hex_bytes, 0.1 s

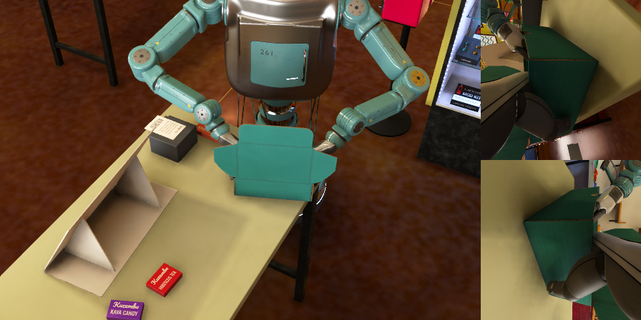R -17 1358 1285, -7 76 -65, 99 -1 -12, 18, tips 15 30 124, 21 63 125, 4 63 125. L 213 1359 1258, -6 76 -65, 100 0 -9, 7, tips 13 -38 121, 21 -59 124, 3 -62 125. Base. Camera 1385, 0 71 71, 100 1 0

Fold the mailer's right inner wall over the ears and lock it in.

800800800800800800D04800800800800800800800800800800800800800800800FFF8008008008008008008008008008008187F0
